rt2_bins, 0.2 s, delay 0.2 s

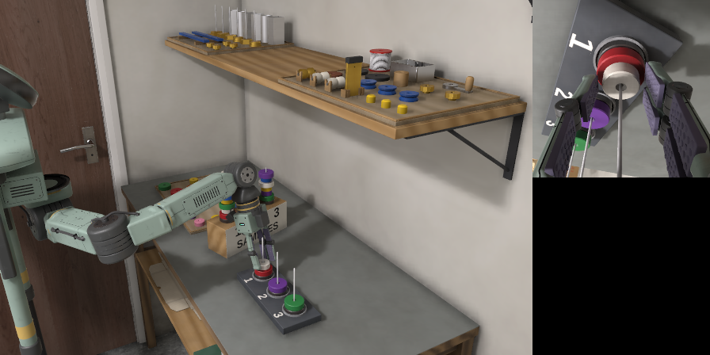R 721 -343 75, 12 -25 -96, 89 46 -1, 44. Base. Camera 206 -1404 822, 41 82 -39, 89 -45 -2

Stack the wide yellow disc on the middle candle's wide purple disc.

0 113 147 142 128 128 128 161 128 128 128
